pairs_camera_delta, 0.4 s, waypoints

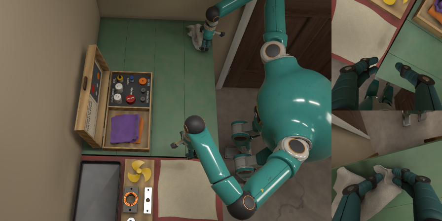R 215 -356 1684, -5 44 89, -22 87 -44, 19, tips 0 -17 143, 12 19 145, -12 20 145. L 89 155 1274, -4 44 90, -41 -83 39, 37, tips 0 28 146, 12 -26 147, -12 -27 146. Base. Camera 2126, 4 -44 -90

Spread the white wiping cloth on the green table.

R: position x=+0 y=+1 z=+3 rotation rx=+0.1 ry=+0.1 rz=+0.0 grip=-10 thumb thumb_x=+0 thumb_y=+4 thumb_z=+0 index index_x=+0 index_y=-5 index_z=+0 middle middle_x=+0 middle_y=-5 middle_z=+0 | L: position x=+0 y=+0 z=+0 grip=+1 thumb thumb_x=+0 thumb_y=-1 thumb_z=+0 index index_x=+0 index_y=+1 index_z=+0 middle middle_x=+0 middle_y=+0 middle_z=+0 | base forward=+0 left=+0 turn_left=+0.0
